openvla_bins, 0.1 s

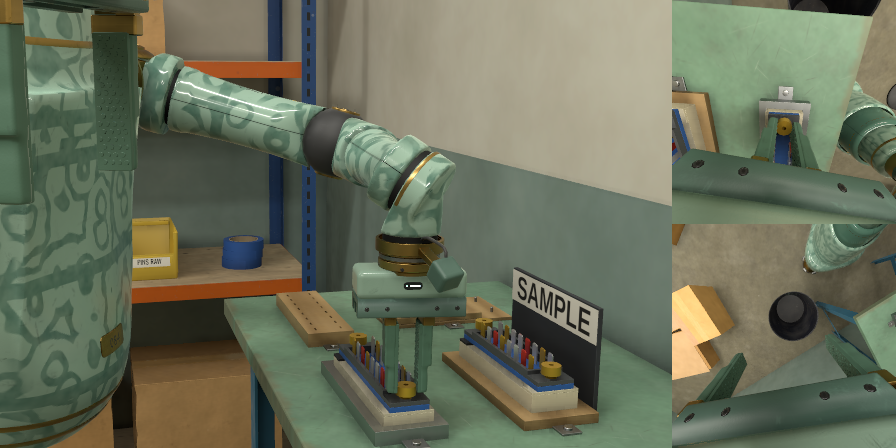R -130 -31 420, -1 98 18, 14 -18 97, 110. L 73 162 899, -1 98 18, -99 1 -10, 20. Base. Camera 384, 1 -98 -18

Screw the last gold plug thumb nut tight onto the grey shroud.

128 128 128 128 128 128 255 128 128 128 128 134 129 0 128 128 128
